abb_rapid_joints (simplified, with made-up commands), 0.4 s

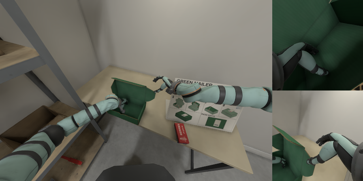R joints 73 76 -78 125 22 -42 134, 524 -140 255, 33 59 -74, 93 -8 35, 60, tips 13 3 105, 18 75 106, 3 76 105. L joints 49 30 -53 83 50 -64 50, 549 67 14, 1 0 -100, -89 45 -1, 67, tips 12 0 105, 18 -79 106, 3 -79 105. Torso joints 264. Base. Head -3 39. Camera 130 -5 614, 71 -4 -70, -5 -100 0
T_ROB_R: MoveAbsJ [73.1,76.4,-77.6,124.7,22.3,-42.4,134.4], v10, fine, tool0;
T_ROB_R: g_MoveTo 60.2;
T_ROB_R: Set_thumb [13.1,2.8,104.9];
T_ROB_R: Set_index [18.1,75.4,105.7];
T_ROB_R: Set_middle [3.2,75.8,105.2];
T_ROB_L: MoveAbsJ [48.9,29.9,-53.3,83.4,49.9,-64.4,50.0], v10, fine, tool0;
T_ROB_L: g_MoveTo 66.8;
T_ROB_L: Set_thumb [12.2,0.4,104.5];
T_ROB_L: Set_index [17.6,-79.4,105.6];
T_ROB_L: Set_middle [2.9,-78.6,104.6];
Set_torso [264.1];
Set_base [0.0,0.0,0.0];
Set_head [-2.8,38.9];

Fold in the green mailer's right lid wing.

T_ROB_R: MoveAbsJ [62.8,73.9,-68.7,118.6,15.9,-40.3,148.5], v150, fine, tool0;
T_ROB_R: g_MoveTo 59.9;
T_ROB_R: Set_thumb [13.2,2.4,104.9];
T_ROB_R: Set_index [18.3,75.6,105.6];
T_ROB_R: Set_middle [3.2,75.5,105.5];
T_ROB_L: MoveAbsJ [48.6,29.7,-53.6,82.4,49.7,-63.6,49.5], v20, fine, tool0;
T_ROB_L: g_MoveTo 68.2;
T_ROB_L: Set_thumb [12.9,0.4,104.6];
T_ROB_L: Set_index [17.5,-79.8,105.5];
T_ROB_L: Set_middle [3.9,-79.5,105.6];
